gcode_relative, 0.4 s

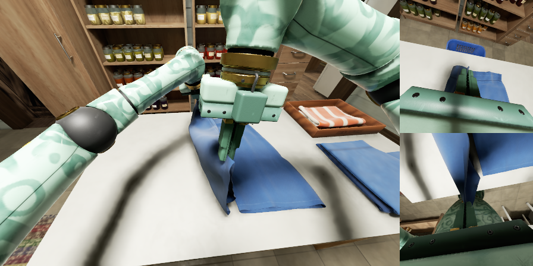R 349 -71 247, -25 12 -96, -4 -99 -12, 3. L 732 -56 157, 59 -17 -79, -10 -98 14, 3. Base. Head -6 43. Camera 203 -8 436, 73 -7 -68, -10 -100 0

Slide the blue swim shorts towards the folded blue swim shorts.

T1 G91 G1 X0.6 Y-11.2 Z6.0 A0.7 B0.8 C0.0 S0.0
T2 G91 G1 X-0.8 Y-17.9 Z3.8 A0.5 B-0.4 C0.0 S0.0
